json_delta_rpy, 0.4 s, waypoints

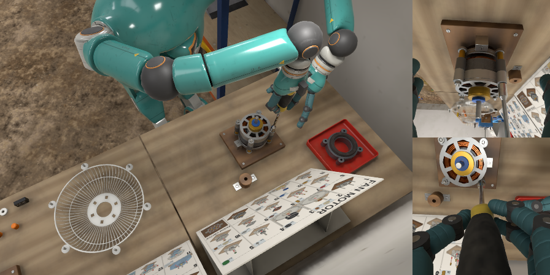R 552 25 244, 0 0 -100, 15 99 0, 15, tips 0 -17 145, 12 15 145, -12 16 146. L 527 108 134, -13 -56 -82, 97 -24 1, 126, tips 0 75 146, 12 -74 147, -12 -74 147. Base. Camera 762 -419 930, -36 30 -88, 68 73 -3

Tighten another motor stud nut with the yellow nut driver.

{"right": {"position": {"x": -2.9, "y": -4.1, "z": 0.1}, "rotation": {"roll": 0.2, "pitch": 0.2, "yaw": -52.0}, "grip": 0.00, "thumb": {"thumb_x": 0.0, "thumb_y": 21.0, "thumb_z": -10.0}, "index": {"index_x": 0.0, "index_y": -18.0, "index_z": -8.0}, "middle": {"middle_x": 0.0, "middle_y": -17.9, "middle_z": -7.9}}, "left": {"position": {"x": -0.1, "y": -0.1, "z": 0.1}, "thumb": {"thumb_x": 0.0, "thumb_y": 0.7, "thumb_z": 0.1}, "index": {"index_x": 0.0, "index_y": 1.0, "index_z": -0.3}, "middle": {"middle_x": 0.0, "middle_y": 0.9, "middle_z": -0.4}}, "base": {"forward": 0.0, "left": -0.1, "turn_left": 0.0}}
